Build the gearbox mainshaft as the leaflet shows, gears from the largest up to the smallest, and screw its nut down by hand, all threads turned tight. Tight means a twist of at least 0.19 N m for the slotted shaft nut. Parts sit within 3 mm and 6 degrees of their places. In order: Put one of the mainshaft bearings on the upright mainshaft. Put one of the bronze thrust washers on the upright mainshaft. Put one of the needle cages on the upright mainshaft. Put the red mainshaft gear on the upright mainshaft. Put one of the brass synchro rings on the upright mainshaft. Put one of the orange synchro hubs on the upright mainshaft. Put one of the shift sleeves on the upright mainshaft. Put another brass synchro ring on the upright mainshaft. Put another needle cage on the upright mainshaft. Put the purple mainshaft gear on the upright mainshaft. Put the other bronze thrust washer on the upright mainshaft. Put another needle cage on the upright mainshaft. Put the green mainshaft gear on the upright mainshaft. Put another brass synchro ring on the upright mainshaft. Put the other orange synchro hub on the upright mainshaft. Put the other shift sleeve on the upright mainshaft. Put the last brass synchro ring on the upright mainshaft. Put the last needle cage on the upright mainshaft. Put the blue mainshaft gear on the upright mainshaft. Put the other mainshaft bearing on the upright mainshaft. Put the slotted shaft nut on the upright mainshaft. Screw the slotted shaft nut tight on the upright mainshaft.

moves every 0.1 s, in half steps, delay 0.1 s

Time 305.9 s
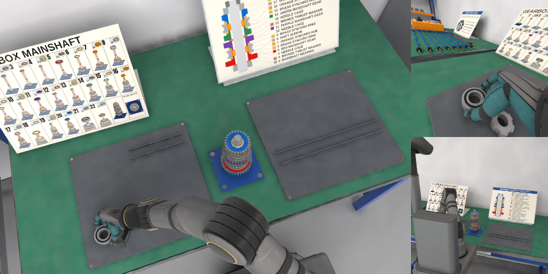C565 R418746290461581457425500567032t513508604i512567605m505538553e504650274

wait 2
R504482502
R508464504
R521446513
R537440520500502500500
R560434533500504500500
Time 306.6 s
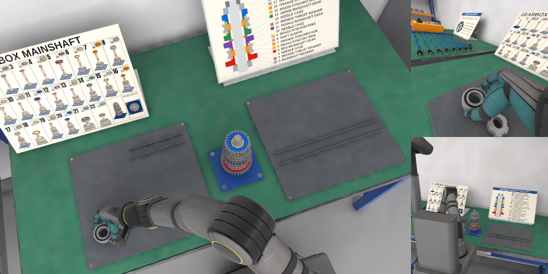C565 R419741291461581457425500567032t513508604i512567605m505538553e508646274

R578434542500504500500
R592432549500506500500
R598434551500508500500
R602434553500508500500
